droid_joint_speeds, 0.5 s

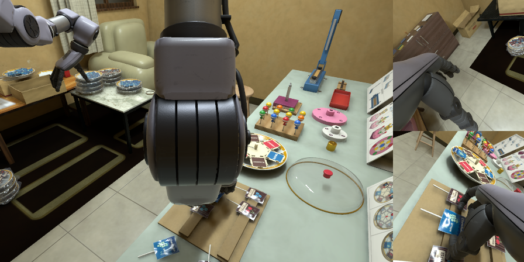R joints -42 0 82 -67 -26 106, 140 -308 21, 3 4 -100, 70 -72 -1, 33, tips 15 13 111, 24 79 112, 5 43 75, -11 40 66, -27 38 59. L joints 39 -3 52 147 105 -63, 568 236 210, 8 -2 -100, 49 -87 6, 96, tips 15 12 123, 26 -105 124, 5 -106 125, -16 -106 122, -40 -102 103. Torso joints 669. Base. Camera -368 -214 572, 84 -5 -54, -5 -100 3

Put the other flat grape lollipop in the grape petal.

[0.04, 0.00, -0.09, -0.05, 0.00, 0.08, 0.65, 0.000, 0.000, 0.000, 0.000, 0.000, 0.000, 0.000, 0.000, 0.000, 0.000, 0.000, 0.000, 0.000, 0.000, 0.000, 0.00, 0.00, 0.00, 0.00, 0.00, 0.00, 0.00, 0.000, 0.000, 0.000, 0.000, 0.000, 0.000, 0.000, 0.000, 0.000, 0.000, 0.000, 0.000, 0.000, 0.000, 0.000, 0.000, 0.000, 0.000, 0.000]
